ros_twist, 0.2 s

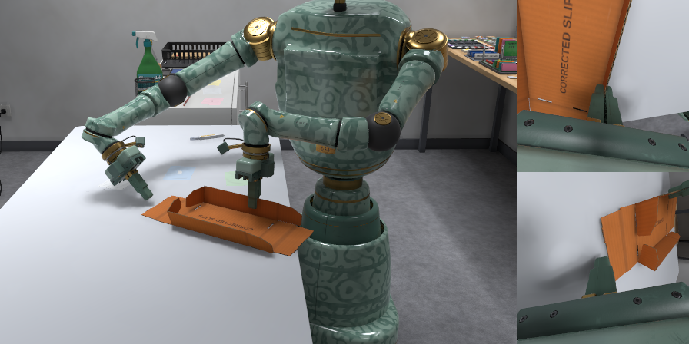R 555 -336 786, 0 70 -71, 0 71 70, 0. L 489 -53 798, 8 0 -100, -100 1 -8, 1. Base. Camera 1640 591 1405, -81 -45 -37, -48 88 0

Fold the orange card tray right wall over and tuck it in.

right_twist: {linear: {x: 0.000, y: 0.000, z: 0.000}, angular: {x: 0.00, y: 0.00, z: 0.00}}
right_gripper: {position: 0.000}
left_twist: {linear: {x: -0.019, y: -0.005, z: 0.049}, angular: {x: 0.04, y: -0.68, z: 0.00}}
left_gripper: {position: 0.000}
cmd_vel: {linear: {x: 0.000, y: 0.000}, angular: {z: 0.00}}
